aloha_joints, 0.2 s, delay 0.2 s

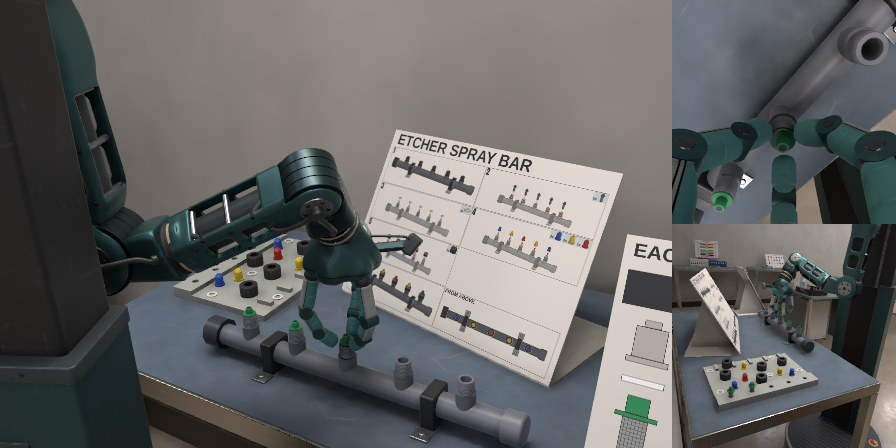R joints 88 -2 116 38 -98 118, 155 -295 92, 0 0 -100, -96 26 0, 21, tips 0 -19 152, 15 9 152, -17 10 152. Torso joints 755. Base. Camera -610 -416 556, 92 15 -37, 14 -99 -6
[1.544, -0.034, 2.031, 0.670, -1.717, 2.062, 0.14, 0.000, -0.019, 0.152, 0.015, 0.009, 0.152, -0.017, 0.010, 0.152, 0.755, 0.000, 0.000, 0.000]

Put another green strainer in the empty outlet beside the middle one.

[1.385, -0.028, 2.138, 0.688, -1.811, 2.125, 0.16, 0.000, -0.020, 0.152, 0.016, 0.010, 0.152, -0.017, 0.010, 0.153, 0.755, 0.000, 0.000, 0.000]
